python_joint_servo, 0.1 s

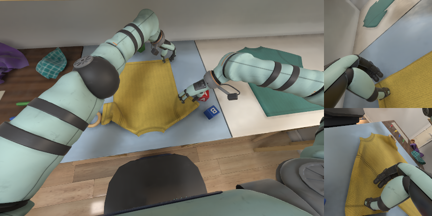R joints 59 81 -48 126 120 -62 -21, 422 -179 26, 0 1 -100, 3 100 1, 34, tips 13 16 105, 18 62 106, 3 63 105. L joints 104 0 -59 11 120 -69 -32, 667 -126 27, 0 0 -100, -28 96 0, 25, tips 13 -21 104, 17 -58 105, 3 -58 105. Torso joints 122. Base. Head -9 49. Camera 220 -14 439, 40 -10 -91, -14 -99 4
right.servo_j([1.022, 1.405, -0.841, 2.198, 2.086, -1.091, -0.363])
right.gripper.move(0.034)
right.move_thumb(0.013, 0.016, 0.105)
right.move_index(0.018, 0.062, 0.106)
right.move_middle(0.003, 0.063, 0.105)
left.servo_j([1.820, -0.005, -1.035, 0.198, 2.087, -1.201, -0.561])
left.gripper.move(0.025)
left.move_thumb(0.013, -0.021, 0.104)
left.move_index(0.017, -0.058, 0.105)
left.move_middle(0.003, -0.058, 0.105)
torso.move(0.122)
base.move(0.000, 0.000, 0.000)
head.move(-0.150, 0.849)

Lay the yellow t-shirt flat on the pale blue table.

right.servo_j([1.020, 1.404, -0.842, 2.198, 2.082, -1.089, -0.364])
right.move_thumb(0.013, 0.016, 0.104)
right.move_middle(0.003, 0.062, 0.105)
left.servo_j([1.818, -0.006, -1.035, 0.198, 2.087, -1.202, -0.563])
left.move_thumb(0.013, -0.020, 0.105)
left.move_middle(0.004, -0.058, 0.105)
